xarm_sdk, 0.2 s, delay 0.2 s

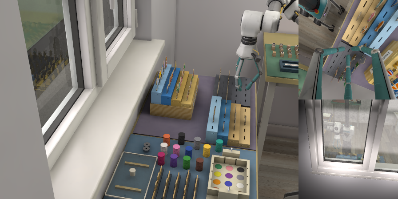R 516 -63 95, -2 0 -100, 100 9 -2, 26, tips 0 -19 199, 16 10 199, -17 10 199. Base. Camera 453 1395 937, 26 -80 -54, -95 -31 0
arm.set_servo_cartesian([515.9, -63.0, 95.5, -179.1, -0.2, 94.9])
arm.set_gripper_position(125)
arm.move_thumb(0.0, -19.3, 199.1)
arm.move_index(16.5, 9.5, 199.2)
arm.move_middle(-16.8, 9.6, 199.1)
base.move(0.0, 0.0, 0.0)

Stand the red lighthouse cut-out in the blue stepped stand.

arm.set_servo_cartesian([540.1, -169.0, 92.9, -179.8, 0.0, 95.4])
arm.set_gripper_position(126)
arm.move_thumb(0.0, -19.5, 199.2)
arm.move_index(16.3, 9.2, 199.3)
arm.move_middle(-17.0, 9.7, 199.1)
